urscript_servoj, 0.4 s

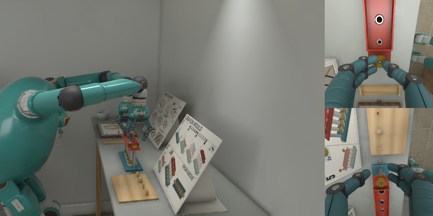R joints 103 89 -68 97 -77 96 30, 499 -365 992, 0 1 -100, -100 -6 -1, 33, tips 0 -25 145, 12 25 146, -12 24 147. L joints 122 28 -78 80 -79 89 -102, 481 -77 956, 1 -1 -100, -100 1 -1, 8, tips 0 15 147, 12 -10 147, -12 -10 147. Torso joints 415. Camera 304 -1698 1392, 21 96 -19, 98 -21 4
servoj([1.8026, 1.5454, -1.1835, 1.6902, -1.3452, 1.6682, 0.5319]) # right
rq_move(188) # right
set_thumb([0.000, -0.025, 0.145]) # right
set_index([0.012, 0.025, 0.146]) # right
set_middle([-0.012, 0.024, 0.147]) # right
servoj([2.1238, 0.4825, -1.3531, 1.3937, -1.3847, 1.5587, -1.7810]) # left
rq_move(239) # left
set_thumb([0.000, 0.015, 0.147]) # left
set_index([0.012, -0.010, 0.147]) # left
set_middle([-0.012, -0.010, 0.147]) # left
set_torso([0.415])

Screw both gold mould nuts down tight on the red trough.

servoj([1.8077, 1.5449, -1.1810, 1.6849, -1.3446, 1.6731, 0.5292]) # right
servoj([2.0919, 0.4722, -1.3311, 1.3891, -1.4170, 1.5757, -2.6992]) # left
rq_move(255) # left
set_thumb([0.000, 0.005, 0.144]) # left
set_index([0.012, -0.014, 0.150]) # left
set_middle([-0.012, -0.013, 0.148]) # left
set_torso([0.413])
